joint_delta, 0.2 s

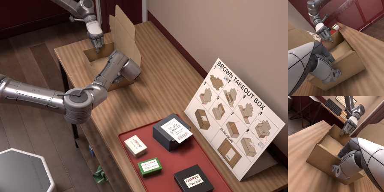R joints 65 53 -65 86 122 -52 -59, 673 -145 55, 2 21 -98, 4 98 21, 0, tips 18 44 131, 18 62 134, 7 49 68, -12 46 60. L joints 81 50 -109 72 -6 44 76, 674 110 60, 1 -24 -97, -1 97 -24, 0, tips 17 -42 132, 18 -61 133, 7 -49 68, -11 -47 61. Torso joints 717. Base. Camera 163 -1462 1333, 32 64 -70, 89 -45 -1

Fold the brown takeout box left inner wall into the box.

R489488493486497500491501t503531483i506465481m500500501r500500500 L421504576472559548420500t504466482i505529483m500501501r500500500 T499 B500500500
